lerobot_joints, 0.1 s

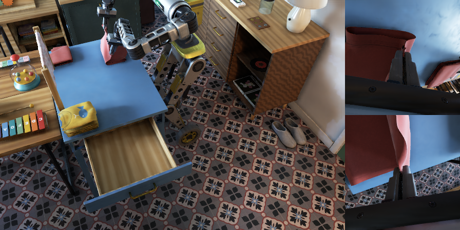R joints 82 86 -93 130 -107 66 -40, 367 -312 904, 29 9 -95, 96 -5 29, 3. L joints 76 3 -97 101 48 -81 10, 398 -96 860, 42 -15 -90, 91 0 42, 3. Torso joints 398. Base. Camera 680 1362 1949, -28 -59 -76, -90 43 0
{"right_j1.pos": 82.4, "right_j2.pos": 85.9, "right_j3.pos": -93.3, "right_j4.pos": 130.3, "right_j5.pos": -106.5, "right_j6.pos": 66.4, "right_j7.pos": -40.4, "right_grip.pos": 3, "left_j1.pos": 75.8, "left_j2.pos": 3.4, "left_j3.pos": -96.9, "left_j4.pos": 101.2, "left_j5.pos": 48.5, "left_j6.pos": -81.2, "left_j7.pos": 10.5, "left_grip.pos": 3, "t1.pos": 398.3, "forward.pos": 0.0, "left.pos": 0.0, "turn_left.pos": 0.0}

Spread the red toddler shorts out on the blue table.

{"right_j1.pos": 79.8, "right_j2.pos": 90.4, "right_j3.pos": -94.7, "right_j4.pos": 135.1, "right_j5.pos": -110.8, "right_j6.pos": 62.7, "right_j7.pos": -38.7, "right_grip.pos": 0, "left_j1.pos": 75.2, "left_j2.pos": 2.4, "left_j3.pos": -98.8, "left_j4.pos": 103.6, "left_j5.pos": 44.8, "left_j6.pos": -83.6, "left_j7.pos": 14.5, "left_grip.pos": 1, "t1.pos": 398.3, "forward.pos": 0.0, "left.pos": 0.0, "turn_left.pos": 0.0}
